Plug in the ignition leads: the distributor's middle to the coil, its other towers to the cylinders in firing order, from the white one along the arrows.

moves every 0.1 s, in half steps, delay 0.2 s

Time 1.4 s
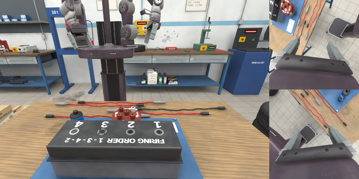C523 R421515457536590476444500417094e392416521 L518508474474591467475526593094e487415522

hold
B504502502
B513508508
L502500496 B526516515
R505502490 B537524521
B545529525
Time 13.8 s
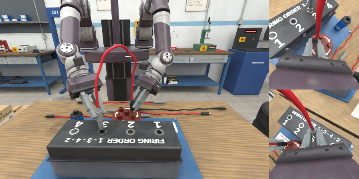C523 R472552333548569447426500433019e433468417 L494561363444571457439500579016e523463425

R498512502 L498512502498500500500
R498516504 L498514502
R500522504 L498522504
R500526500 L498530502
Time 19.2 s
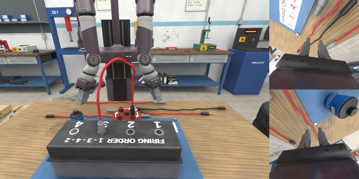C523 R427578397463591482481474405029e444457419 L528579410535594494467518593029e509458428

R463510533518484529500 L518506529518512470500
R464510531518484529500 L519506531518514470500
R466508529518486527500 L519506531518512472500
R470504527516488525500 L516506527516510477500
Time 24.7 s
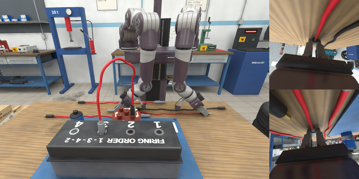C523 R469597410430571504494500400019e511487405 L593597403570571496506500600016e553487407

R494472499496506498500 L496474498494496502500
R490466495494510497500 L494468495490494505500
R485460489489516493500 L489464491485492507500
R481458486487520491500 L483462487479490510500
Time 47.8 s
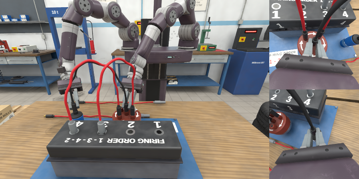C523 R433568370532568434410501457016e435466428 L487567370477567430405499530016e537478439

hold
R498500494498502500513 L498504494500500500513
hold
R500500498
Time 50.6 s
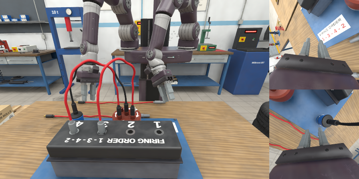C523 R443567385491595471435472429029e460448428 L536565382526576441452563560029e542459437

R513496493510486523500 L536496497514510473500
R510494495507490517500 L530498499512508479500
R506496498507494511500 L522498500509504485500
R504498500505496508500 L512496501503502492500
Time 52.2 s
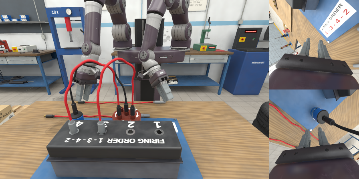C523 R433566385473594479453468418029e459449426 L532564383540575447476564573029e529458433

B492438500
B492437500
B492437500
B492439500
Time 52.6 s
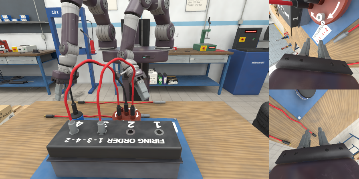C523 R407566388473594479453468418029e434449429 L506564386540575447476564573029e504458437

B492443500
B493448500
R506496501 B495455500
B496464500
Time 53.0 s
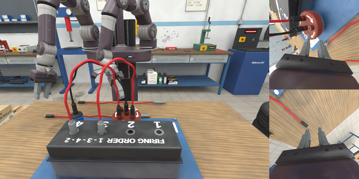C523 R380566392474594479453468418029e408449433 L479564390540575447476564573029e478458440

B497473500
B498483500
B499493500
hold
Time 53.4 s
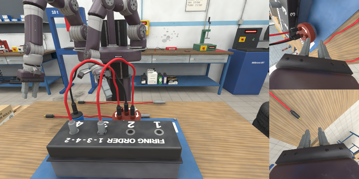C523 R366566394474594479453468418029e392449435 L465564392540575447476564573029e462458442

hold
hold
hold
hold
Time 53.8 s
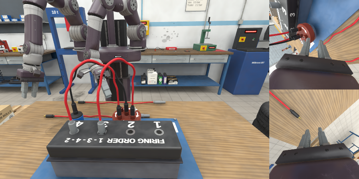C523 R366566394473594479453468418029e390449435 L465564392540575447476564573029e460458443

hold
hold
hold
R504500504502498502500 L510502503502500498500
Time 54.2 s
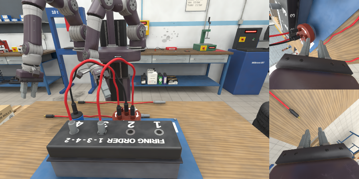C523 R365566394473594479453468418029e390449435 L464564392540575447476564573029e460458443

R506504503504496506500 L518506504505500494500
R508508505507494509500 L531510507511502487500
R512510505511492511500 L543514508515502483500
R517512507513488515500 L553518510518502480500
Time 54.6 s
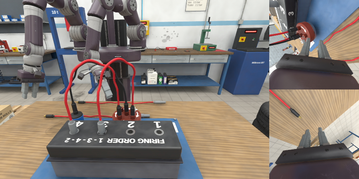C523 R366567394471594481456469416029e390450434 L467566392543575450478563575029e460459442

R519516508516486519500 L559520511522502478500
R519518510518486521500 L559522511524502476500
R519518508518486521500 L557522511526502478500
R519518506518486521500 L557520511528502480500
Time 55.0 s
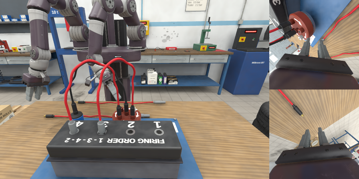C523 R369571395462591487467474409029e395453430 L478570394553574460489553584029e461462437

R519518508518484521500 L555520511529502482500
R521518508518484521500 L553520510529502486500
R521518508518484523500 L549518510529502488500
R521520508518486523500 L547520510531502489500
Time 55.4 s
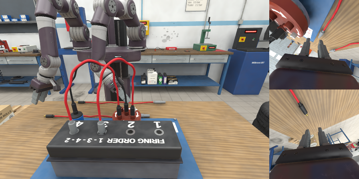C523 R373575397449586495481483403029e403460425 L490575396564573475497535594029e464467430

R519518506518486523500 L545520508531500489500
R517516507516486519500 L539516509529500492500
R515512507511490517500 L531514507524500496500
R510508505509492513500 L523510506518500499500
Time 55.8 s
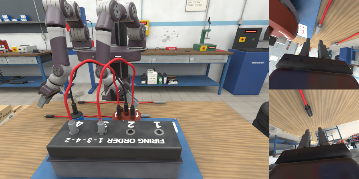C523 R377579398435576499494494400029e412468420 L500579397569571491500512599029e469473424

R508504503507494507500 L514506505512500499500
L506502503
R500500502
hold
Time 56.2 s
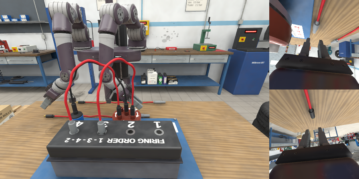C523 R379581399429571500500500400029e417474419 L504582398570571500500500600029e472476420

L500498502
R500502502 L502500502500500500497
R500518500 L500516502
R500534500 L500532500
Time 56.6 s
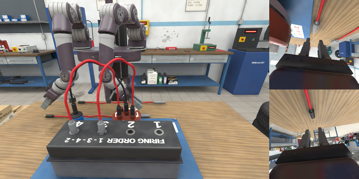C523 R379582399429571500500500400029e417474419 L504582398570571500500500600029e472476420

R500546500 L498544500
R500550500 L498548500
R500544500 L500542502
R502532500 L500532502
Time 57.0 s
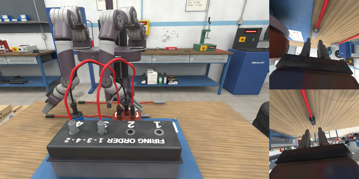C523 R379590398429571501499500400029e417481417 L504589398571571500500500600026e472482419

R502520502 L500522502500502500500
R500512502 L500512502
L500510502
hold
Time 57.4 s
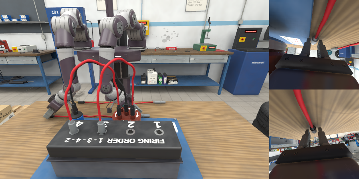C523 R379597398429571500499500400029e418489416 L504595398571570500500500600026e471490418

hold
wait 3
R500500500
hold
R500498500
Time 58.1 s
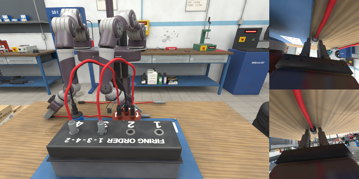C523 R379597398429571500500500400029e417489416 L504595398572570499500501600026e471490418

hold
L500508502502500504497
L500506506
L501502512
L501500516
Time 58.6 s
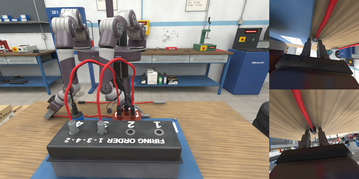C523 R379597398429571500500500400029e417490416 L504595397572570499500501600023e471490418

L501500518
L501504516
L503508510
L502506504
